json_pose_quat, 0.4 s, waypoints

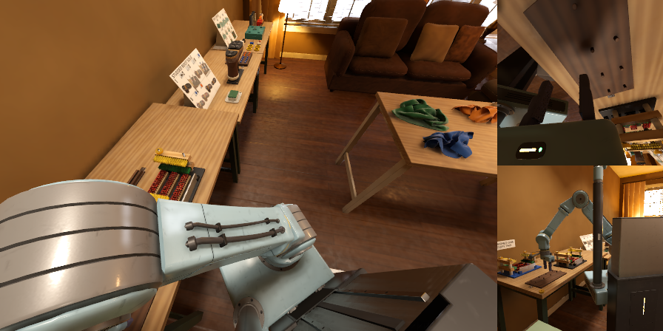R 120 483 897, 0 0 -100, 80 60 0, 44. Camera 4 150 1463, 52 -28 -81, -47 -88 0
{"arm": {"position": [0.120, 0.483, 0.897], "rotation": [0.000, -0.448, -0.894, 0.000], "gripper": 0.044}}

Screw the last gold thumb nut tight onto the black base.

{"arm": {"position": [0.027, 0.499, 0.877], "rotation": [-0.002, -0.443, -0.897, 0.000]}}
